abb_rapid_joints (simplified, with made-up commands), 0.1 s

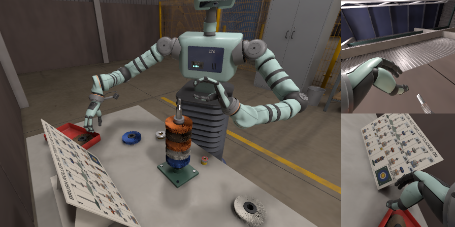R joints 31 55 -15 93 69 -78 41, 563 -376 143, 0 0 -100, 100 4 0, 42, tips 13 12 105, 20 67 106, 5 67 105. L joints 42 48 -41 99 17 46 25, 515 67 369, 37 -93 0, 0 0 -100, 31, tips 13 -18 105, 20 -61 106, 5 -61 105. Torso joints 236. Base. Camera 1086 211 585, -82 -34 -46, -38 92 0
T_ROB_R: MoveAbsJ [30.9,54.9,-14.6,93.4,69.0,-78.1,41.5], v10, fine, tool0;
T_ROB_R: g_MoveTo 42.1;
T_ROB_R: Set_thumb [12.7,12.2,104.6];
T_ROB_R: Set_index [19.8,66.8,105.7];
T_ROB_R: Set_middle [5.5,67.0,105.4];
T_ROB_L: MoveAbsJ [41.9,47.6,-40.6,99.0,16.9,45.7,25.3], v10, fine, tool0;
T_ROB_L: g_MoveTo 30.6;
T_ROB_L: Set_thumb [12.6,-17.8,104.5];
T_ROB_L: Set_index [19.9,-61.1,105.5];
T_ROB_L: Set_middle [5.3,-60.9,105.4];
Set_torso [236.1];
Set_base [0.0,0.0,0.0];

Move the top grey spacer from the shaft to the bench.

T_ROB_R: MoveAbsJ [31.1,54.8,-14.9,94.0,68.7,-78.7,42.3], v50, fine, tool0;
T_ROB_R: Set_thumb [12.7,12.3,104.6];
T_ROB_R: Set_middle [5.4,66.3,105.3];
T_ROB_L: MoveAbsJ [41.6,48.0,-40.4,99.0,16.7,46.5,25.3], v30, fine, tool0;
T_ROB_L: g_MoveTo 31.3;
T_ROB_L: Set_thumb [12.8,-17.6,104.5];
T_ROB_L: Set_index [19.9,-61.2,105.5];
Set_base [0.0,17.7,-1.9];
